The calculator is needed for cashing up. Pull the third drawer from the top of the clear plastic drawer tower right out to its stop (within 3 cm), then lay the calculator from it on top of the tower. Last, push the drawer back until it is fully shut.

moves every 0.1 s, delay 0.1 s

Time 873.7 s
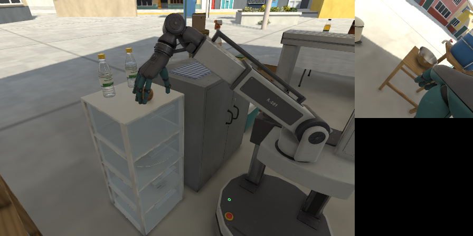C532 R481573403500600500434500425093t515490622i521603619m504605623r487605619l472601598e518536424

R499524499e500524500
R500523499e500523500
R500520499e501520499
R499520499e500520500
R499520499e500520499
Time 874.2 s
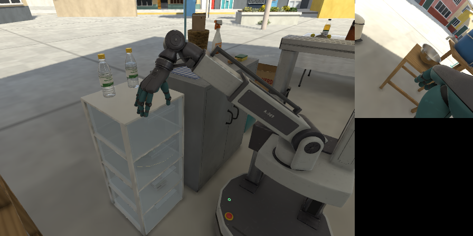C532 R481584403500600500434500425093t515490622i521603619m504605623r487605619l472601598e518548424

R499518499e500518499
R500513499e499514499
hold
R499502499e500502500
hold
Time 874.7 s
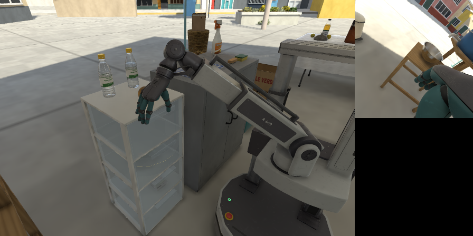C532 R481590403500600500434500425093t515490622i521603619m504605623r487605619l472601598e517554424

hold
hold
R501517500506499501500i500499500m500499500
R501534500512497501500t500504500i500496501m500496500r500496500l500497502
R501547500516497502500t500508500i500493502m500492500r500492500l500495503
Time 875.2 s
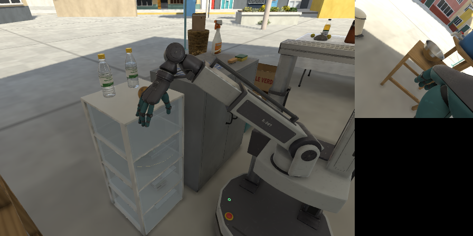C532 R481597404499600508435506424093t515491622i521602619m504604623r487605620l472601599e518558421

R502552502518497502500t500511500i500491503m500490500r500490500l500493504
R502555503520496502500t500511500m500489500r500489500l501492504
R502553502519495502500t500511500i500494502m500489500r500489500l501491504
R502552503519494501500t500511500i500494501m500489500r500489500l501490503
R503550504519493500500t500510500i500491501m500489500r500489500l500490503
